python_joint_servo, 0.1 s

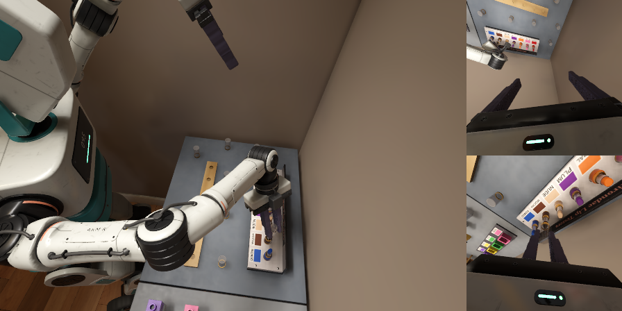R joints 108 22 -119 65 -89 87 -66, 611 -282 132, 12 -41 -91, 96 28 0, 24. L joints 139 -3 -85 35 98 -108 40, 533 39 550, 50 0 -87, 0 100 0, 128. Torso joints 317. Base. Camera 383 -514 858, 21 58 -79, 96 -28 5
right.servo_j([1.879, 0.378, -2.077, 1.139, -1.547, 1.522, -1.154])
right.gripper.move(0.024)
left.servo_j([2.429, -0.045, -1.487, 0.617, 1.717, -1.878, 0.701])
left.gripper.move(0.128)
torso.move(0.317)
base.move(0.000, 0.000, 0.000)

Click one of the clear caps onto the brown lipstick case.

right.servo_j([1.854, 0.373, -2.106, 1.145, -1.549, 1.478, -1.135])
right.gripper.move(0.000)
left.servo_j([2.428, -0.043, -1.487, 0.622, 1.717, -1.877, 0.704])
